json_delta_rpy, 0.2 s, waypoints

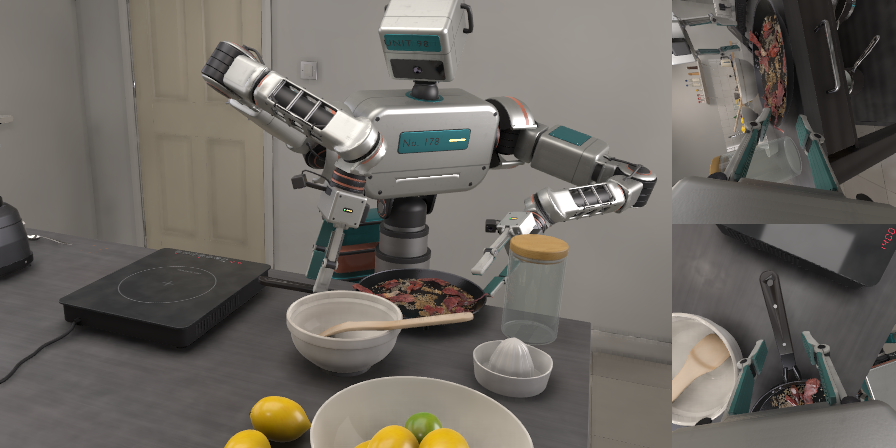R 514 -463 937, -5 -28 -96, -99 17 0, 61. L 560 -108 899, 36 -84 -40, 8 46 -89, 45. Camera 1548 -882 1387, -87 38 -29, 40 92 2

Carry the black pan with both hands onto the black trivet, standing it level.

{"right": {"position": {"x": 0.9, "y": 6.9, "z": 49.0}, "rotation": {"roll": 0.0, "pitch": 0.1, "yaw": 0.0}, "grip": 0.47}, "left": {"position": {"x": -9.3, "y": 21.8, "z": 35.0}, "grip": 0.45}}
